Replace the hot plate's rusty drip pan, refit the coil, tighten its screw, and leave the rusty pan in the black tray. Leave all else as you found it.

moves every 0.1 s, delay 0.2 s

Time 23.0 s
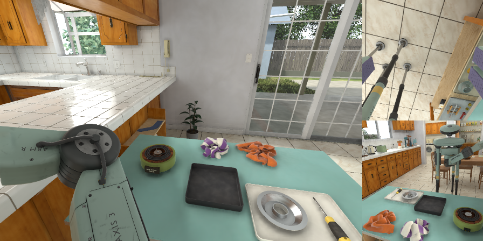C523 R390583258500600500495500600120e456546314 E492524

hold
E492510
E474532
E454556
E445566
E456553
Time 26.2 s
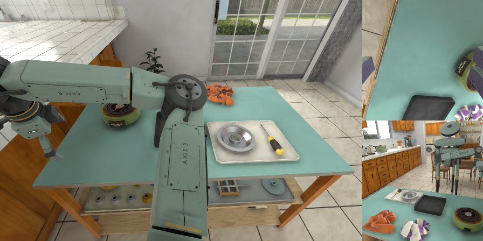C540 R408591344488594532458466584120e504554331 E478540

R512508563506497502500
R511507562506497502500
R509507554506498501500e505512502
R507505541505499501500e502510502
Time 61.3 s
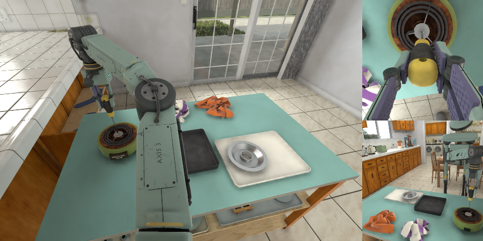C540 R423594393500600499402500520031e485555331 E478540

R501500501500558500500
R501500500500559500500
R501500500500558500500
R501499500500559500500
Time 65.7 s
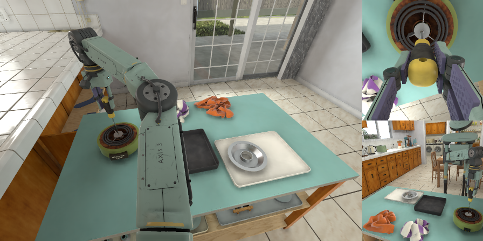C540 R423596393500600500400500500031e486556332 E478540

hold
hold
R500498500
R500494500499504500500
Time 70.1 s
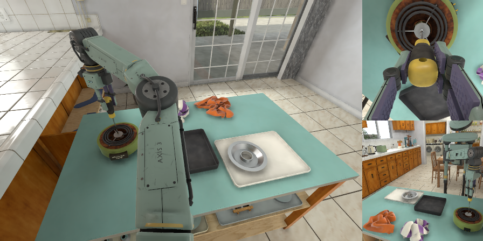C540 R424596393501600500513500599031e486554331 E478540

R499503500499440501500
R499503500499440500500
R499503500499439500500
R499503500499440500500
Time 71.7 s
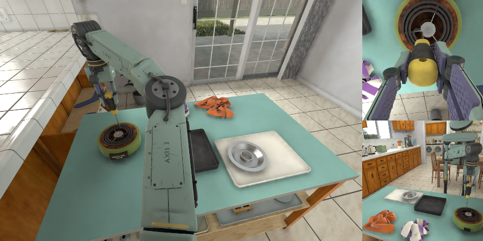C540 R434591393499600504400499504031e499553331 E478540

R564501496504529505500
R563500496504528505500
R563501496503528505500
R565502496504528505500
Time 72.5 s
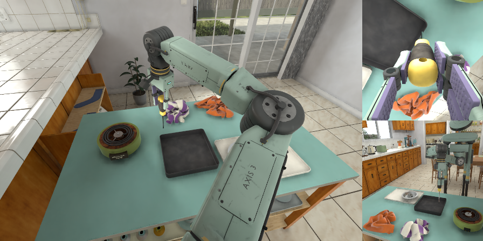C540 R487592389495598520437481575031e549554311 E478540

R562502496503527509500
R563503496503527509500
R562503496503527509500
R563502496503527509500
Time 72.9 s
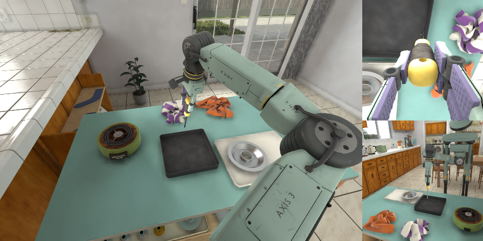C540 R514593387492596528475471592031e564557295 E478540

R563502496504527509500
R563502496504527509500
R562503496503526510500
R562504496503525512500
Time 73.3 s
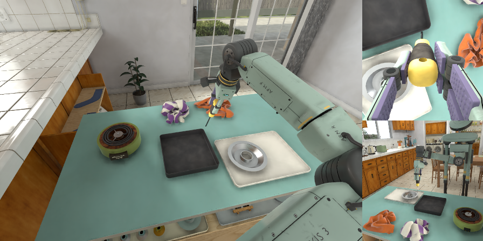C540 R541594385492593536517466592031e574562280 E478540

R564504496503526513500
R563504496502525513500
R562504496502525513500
R563504496503525514500
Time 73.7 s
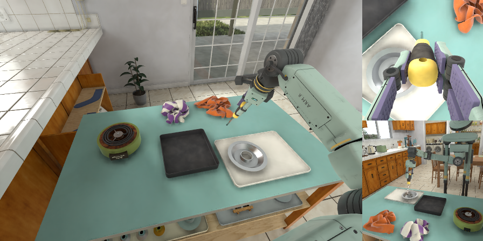C540 R568596383489590543556470577031e578568270 E478540

R564505496503526514500
R564507496503526514500
R560515496503524513500
R556525497503522513500
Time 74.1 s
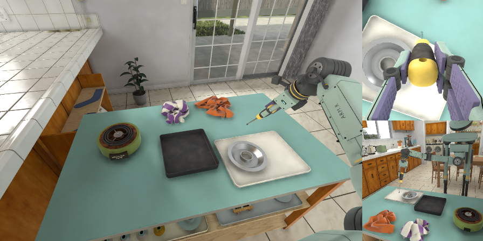C540 R595598381488585551585482550031e580572266 E478540

R549534497502519512500
R538537498501515509500
R524535499501510505500
R511530499501505502500
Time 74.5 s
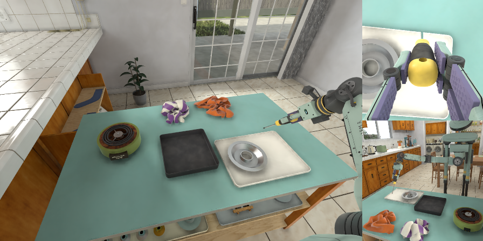C540 R616611379488582556597498524031e580580268 E478540

R504526496499501500500
R502525492
R502525486497500499500
R503526480495500499500
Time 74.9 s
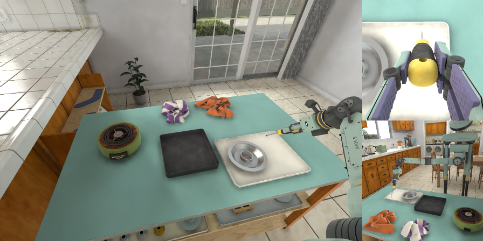C540 R619623378489582556598500520031e580586266 E478540

R504528479492500499500
R504531481490500498500
R503532484489500498500
R502534487488500498500
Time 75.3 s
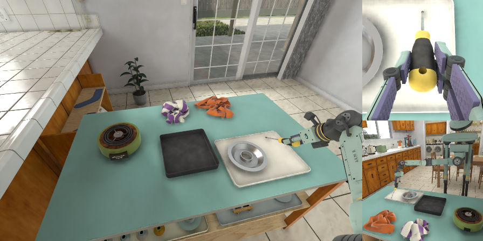C540 R621634369490586550598500520031e581590261 E478540

R501532491488499498500
R501528494489499497500
R501521495491500498500
R501515496493501498500
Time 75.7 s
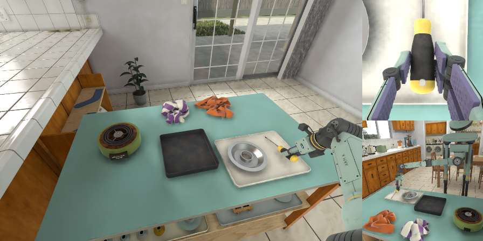C540 R621647365492593536598500520032e580591265 E478540

R502508498
hold
R500501500
hold
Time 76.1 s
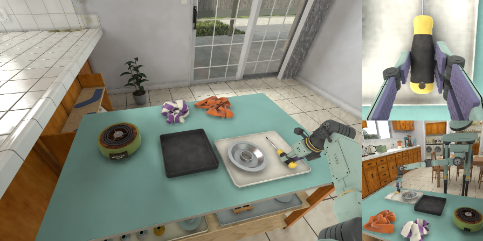C540 R622651364494595531598500520031e579591267 E478540

R500500500499500500521
hold
hold
hold
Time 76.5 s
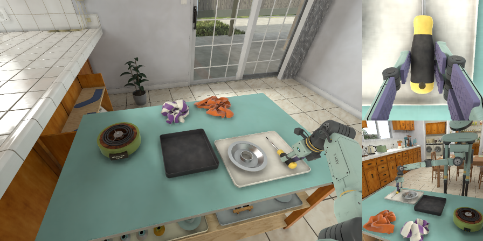C540 R622651364494595531598500520038e579591267 E478540

hold
hold
R500498500
R500486500
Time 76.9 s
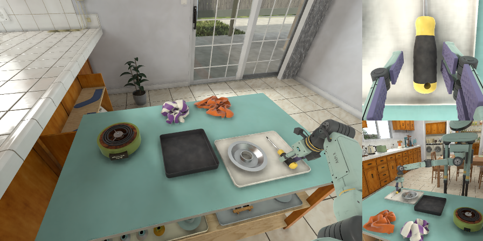C540 R622651364494595530598500520052e579591268 E478540

R498471500500500500494
R493460501500502499500
R485457503499504499500
R470459505499509497500
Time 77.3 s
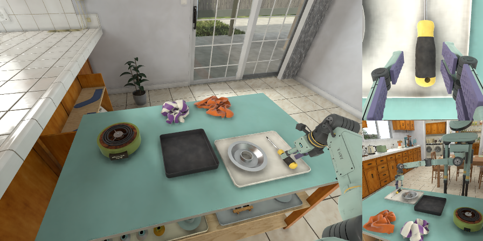C540 R621641364495595531598499519047e580586266 E478540

R455464507500514497500
R445476508502517500500
R438486509503518504500
R436494510504518506500
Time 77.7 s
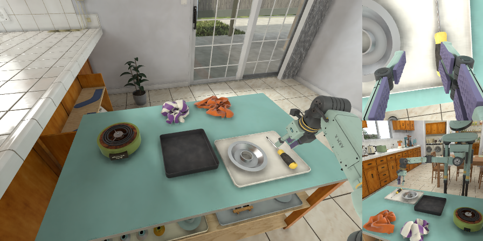C540 R604626367504595531600496501046e582577260 E478540

R435497510505518507500
R437499510506518507500
R435499510506518507500
R437498510505517507500e498502512
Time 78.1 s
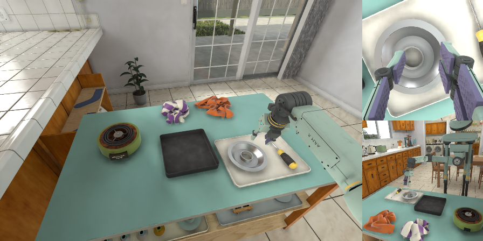C540 R577624371505593537596505474046e582575259 E478540

R437498509505517507500
R435499510505518507500
R436499510505518507500
R435498510505518507500
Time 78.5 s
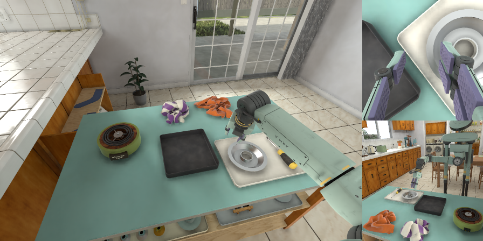C540 R550623375507590543586516451046e580575266 E478540

R436498509505518507500
R437499509502519507500
R437501509498519508500
R437502509495518508500
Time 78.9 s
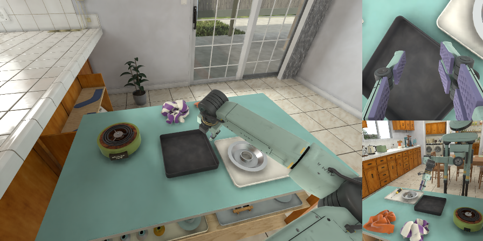C540 R520623380511589545565528429046e574575283 E478540

R435502508494518509500
R437502508494518509500
R437502508493518509500
R437502508493518509500
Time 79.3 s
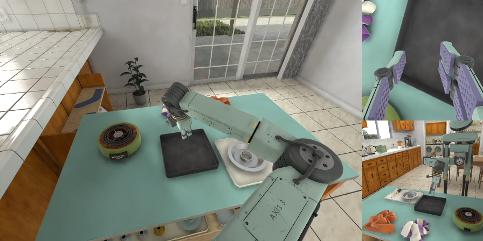C540 R496623383510593535543528414046e560574305 E478540

R436502509493518509500
R437502509494518509500
R436502508494518509500
R435502508494518510500
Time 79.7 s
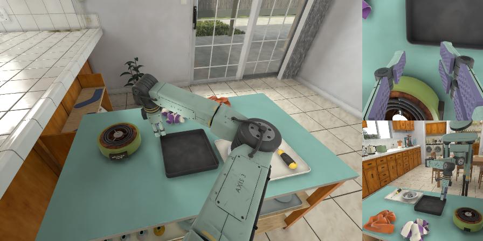C540 R469624387506597523515522404046e539576322 E478540

R436502508494518509500
R437501509492518507500
R439500508491517504500
R446502507491516501500
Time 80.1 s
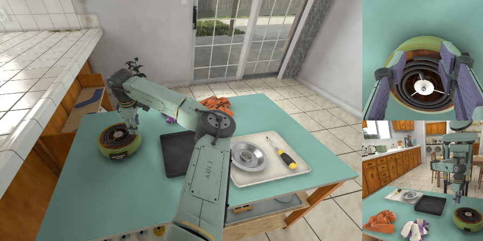C540 R442625391499599512487512402046e516577332 E478540

R459506506492513498500
R477514504495507499500
R492520501
R501515501
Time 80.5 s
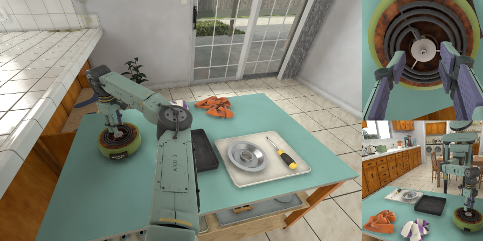C540 R423628393500600499469499405046e492577335 E478540

R502506501
hold
R500500500500500500500
R500500500
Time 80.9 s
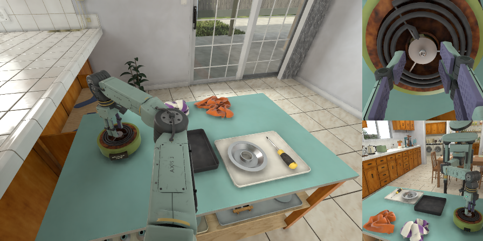C540 R423632393500600500469500405046e492579335 E478540

R500501500
R500504500
R500508501
R500510501
R500510500
R500510500
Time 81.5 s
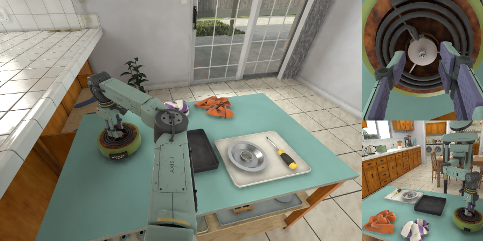C540 R423634393500600500469500405046e492581335 E478540

R500509500
R500506500
hold
hold
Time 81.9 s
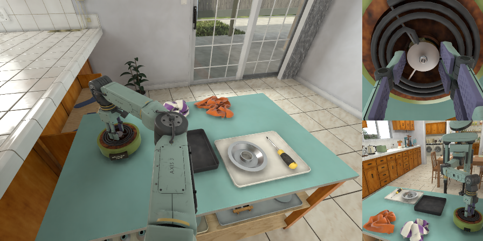C540 R423638393500600500469500405046e492582335 E478540

hold
R500500500500500500460
R500500500500500500460
R500500500500500500460
R500500500500500500460
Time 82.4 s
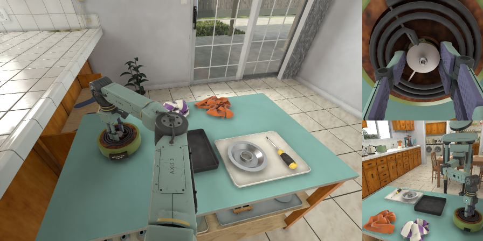C540 R423638393500600500469500405043e492582335 E478540

R500500500500500500490
R500500500500500500490
R500498500500500500490
R500496500
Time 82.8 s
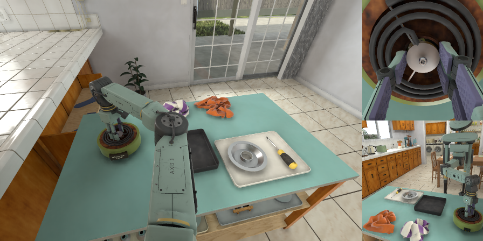C540 R423638393500600500468500405042e492582335 E478540

R500494500
R500491500
R500492500
R499494500
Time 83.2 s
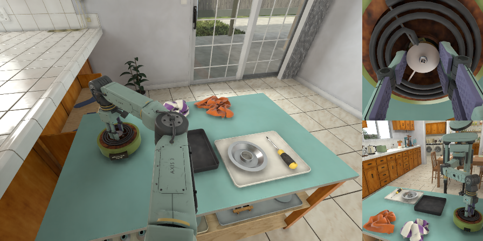C540 R423636393500600500468500405042e492581335 E478540

R499494499
R500496499
hold
hold
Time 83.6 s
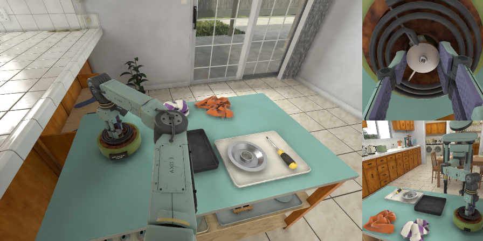C540 R423634393500600500469500405042e492580335 E478540

hold
R499489494501497500500
R498481486502491501500
R495484467503480503500e526500500
R493495450504471504500
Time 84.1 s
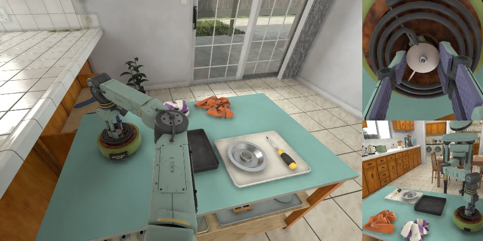C540 R423632391500600501472501404042e495579335 E478540

R490500440505465505500
R490499436505463505500
R490499436504463505500
R490502439504464505500
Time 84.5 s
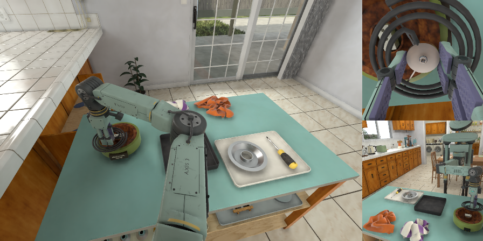C540 R419629370492599507515508401042e509582334 E478540

R491511446503468505500e513517496
R493521458502475504500e509522496
R496533476501485502500
R498540491
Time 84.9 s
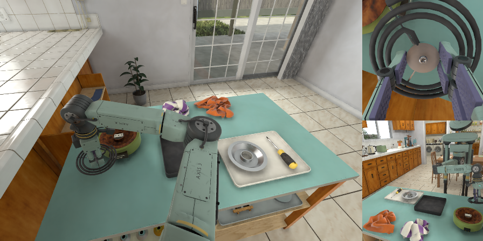C540 R416632347482598507558517420042e516588332 E478540

R500537498
R501529500
R501519500
R500512500
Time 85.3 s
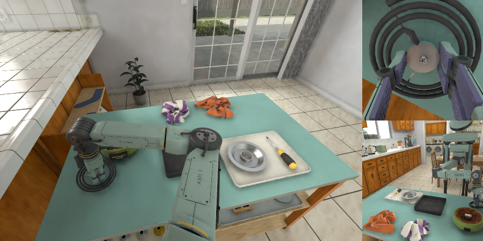C540 R415648342480598506564518426042e517596330 E478540

R500506500
hold
hold
hold
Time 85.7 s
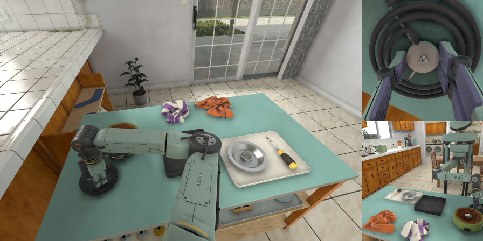C540 R415652342480598507564518425042e517598330 E478540

R500499500500500500510
R500499500500500500504
hold
hold
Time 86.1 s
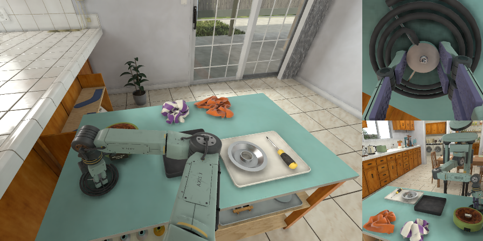C540 R415652342480598507564518425046e517598330 E478540

R500499500
R502491499
R504481499500499500526
R504474502502497500500
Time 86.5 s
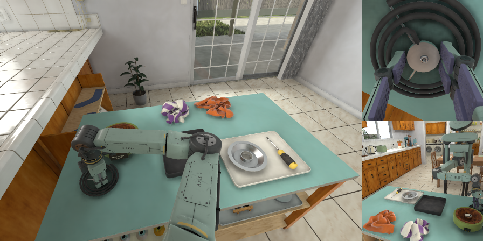C540 R415651342480598506564518425046e517597330 E478540

R504470507503495499500
R505463517507489499500
R505457527511481498500
R506458537515475496500
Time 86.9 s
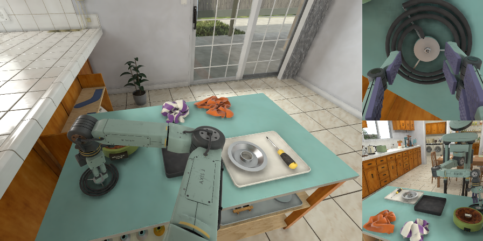C540 R417638345480597510571521432067e519589331 E478540

R506467542517471495500
R507480550519466493500
R508493554519463490500
R508501558520461487500
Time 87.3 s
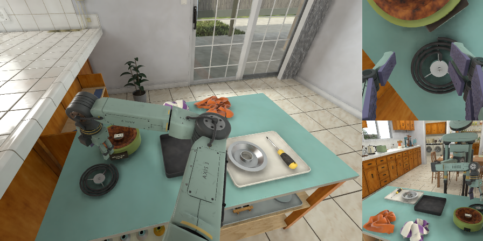C540 R420624363480595525593527473072e520578331 E478540

R508504558520461486500
R507506548517468488500
R506507538514475490500
R503504521508486494500
